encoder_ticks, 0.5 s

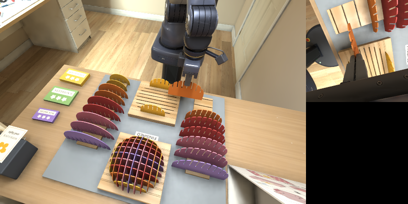R joints -16 25 99 2 56 -76, 432 111 1005, 0 3 -100, 100 0 0, 1. Torso joints 542. Base. Camera 879 85 1441, -59 -14 -80, -25 97 2
1871,2327,3178,2072,2682,1185,1,542,0,0,2048

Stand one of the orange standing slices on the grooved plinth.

2057,2277,3286,2096,2629,982,0,542,0,0,2048
